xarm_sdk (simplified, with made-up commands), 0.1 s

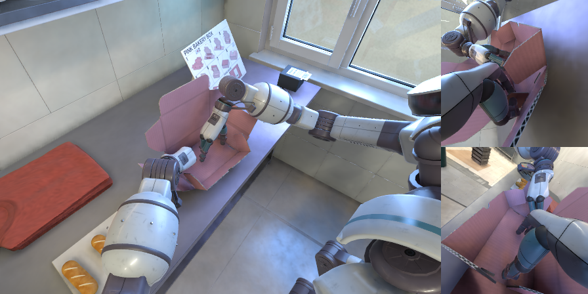R 705 56 21, 1 1 -100, -9 100 1, 70, tips 20 -5 153, 21 117 155, 9 54 91. L 738 218 40, 66 0 -75, -3 100 -3, 0, tips 24 -46 132, 28 -64 135, 9 -56 78. Camera 238 505 738, 47 -49 -73, -69 -72 4
right.set_servo_cartesian([705.3, 55.6, 21.0, 179.5, 0.4, -174.8])
right.set_gripper_position(500)
right.move_thumb(20.3, -4.8, 153.0)
right.move_index(20.6, 117.1, 154.7)
right.move_middle(8.8, 54.2, 91.2)
left.set_servo_cartesian([737.6, 217.8, 39.7, -177.6, 41.4, -176.6])
left.set_gripper_position(0)
left.move_thumb(23.7, -45.7, 132.3)
left.move_index(27.9, -64.1, 135.5)
left.move_middle(8.8, -55.8, 78.4)

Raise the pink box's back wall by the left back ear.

right.set_servo_cartesian([706.8, 58.3, 34.0, 178.6, 0.1, -174.8])
right.set_gripper_position(510)
right.move_thumb(21.3, -4.0, 153.0)
right.move_index(21.6, 121.1, 154.7)
right.move_middle(8.8, 54.2, 92.2)
left.set_servo_cartesian([740.1, 218.0, 34.8, -183.8, 46.1, -176.4])
left.move_thumb(25.7, -56.4, 128.2)
left.move_index(29.9, -54.0, 129.5)
left.move_middle(8.8, -55.8, 78.3)
